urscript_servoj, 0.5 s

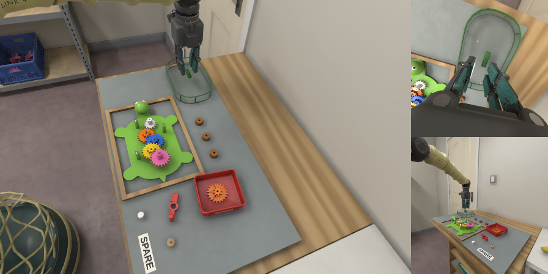R joints 127 -8 17 55 -9 -73 115, 946 13 106, 0 0 -100, 99 -11 0, 29. Torso joints 461. Camera 668 -559 594, 32 49 -81, 88 -48 6
servoj([2.2126, -0.1451, 0.2913, 0.9524, -0.1585, -1.2664, 2.0147])
rq_move(189)
set_torso([0.461])

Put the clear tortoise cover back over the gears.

servoj([2.1702, -0.1657, 0.2855, 0.8948, -0.1522, -1.2724, 2.0290])
